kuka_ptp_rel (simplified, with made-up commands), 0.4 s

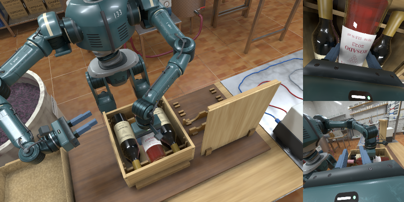R joints 81 55 -97 76 1 82 -107, 468 -180 306, -24 97 1, 97 24 2, 35. L joints 80 7 -95 67 84 -81 61, 517 0 103, 0 1 -100, 0 -100 -1, 74. Torso joints 462. Base. Camera 950 -92 876, -61 18 -77, 39 92 -9

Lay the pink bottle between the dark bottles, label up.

R: PTP_REL {A1 0.08, A2 0.02, A3 0.02, A4 0.05, A5 0.01, A6 -0.03, A7 0.09}
L: PTP_REL {A1 -2.07, A2 -0.84, A3 -1.08, A4 -2.06, A5 -1.13, A6 2.12, A7 -0.78}
L: GRIP(64.2)
